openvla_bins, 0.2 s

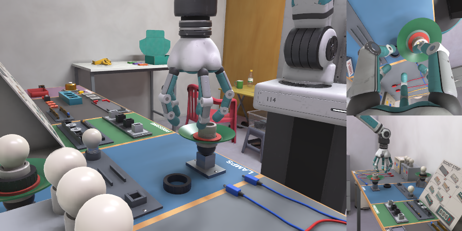R 41 -2 548, 1 95 30, 77 19 -61, 72, tips 0 -44 147, 41 -14 146, 26 36 146, -26 35 146, -41 -13 146. Camera 289, 2 -96 -28

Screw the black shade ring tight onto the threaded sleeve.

106 150 106 131 104 117 116 128 128 128 128 128 128 128 128 128 128 128 128 128 128 128
